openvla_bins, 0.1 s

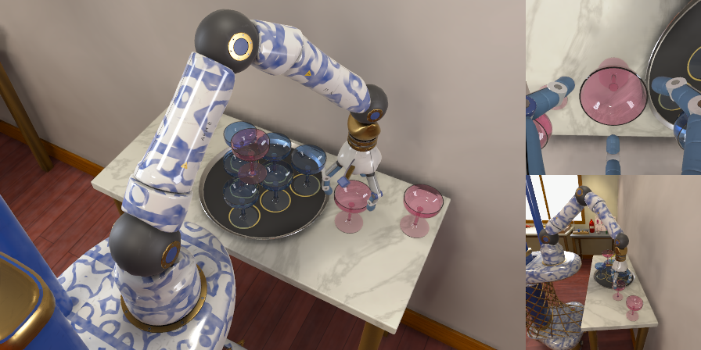R 208 31 1139, 3 66 75, -52 -63 58, 98, tips 0 -57 147, 49 28 146, -50 28 147. Base. Camera 1011, -3 -66 -75

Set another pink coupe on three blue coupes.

129 132 131 128 128 128 176 128 128 128 128 128 128 128 128 128 128 128 128
